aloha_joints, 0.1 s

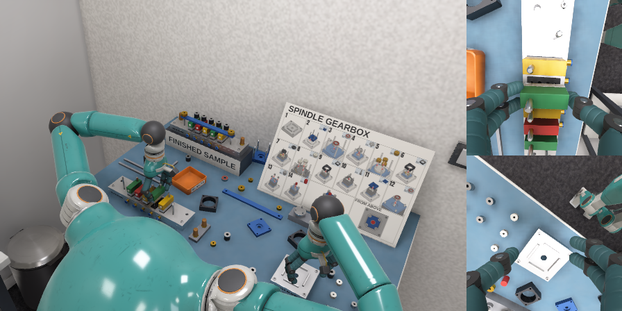R joints 121 119 -66 139 122 -97 -80, 298 -332 134, 0 0 -100, -65 76 0, 64, tips 0 -41 145, 12 40 147, -12 40 146. L joints 100 86 -48 137 -70 97 -101, 352 220 80, 0 0 -100, -100 -1 0, 51, tips 0 34 146, 12 -34 147, -12 -33 146. Torso joints 378. Base. Camera -378 -455 1014, 69 38 -62, 53 -85 7
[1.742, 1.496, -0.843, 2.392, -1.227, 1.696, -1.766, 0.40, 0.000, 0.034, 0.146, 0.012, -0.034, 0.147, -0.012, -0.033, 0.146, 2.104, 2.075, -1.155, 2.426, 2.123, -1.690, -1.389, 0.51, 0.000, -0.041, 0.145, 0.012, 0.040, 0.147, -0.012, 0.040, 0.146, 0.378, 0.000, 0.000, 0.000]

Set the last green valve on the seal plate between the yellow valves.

[1.729, 1.496, -0.848, 2.398, -1.244, 1.686, -1.766, 0.29, 0.000, 0.024, 0.143, 0.012, -0.024, 0.145, -0.012, -0.024, 0.145, 2.102, 2.075, -1.157, 2.427, 2.121, -1.688, -1.389, 0.51, 0.000, -0.041, 0.145, 0.012, 0.040, 0.147, -0.012, 0.040, 0.147, 0.378, 0.000, 0.000, 0.000]
